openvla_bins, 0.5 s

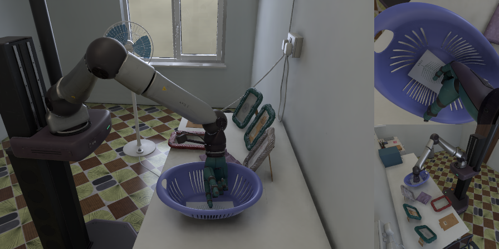R 76 229 790, 5 86 -51, -1 51 86, 65, tips 11 -25 117, 21 65 125, 6 44 74, -10 40 66, -21 39 60. Camera 617, -2 -89 -45

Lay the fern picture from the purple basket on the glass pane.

129 139 124 125 128 128 172 128 128 128 128 128 128 128 128 128 128 128 128 128 128 128
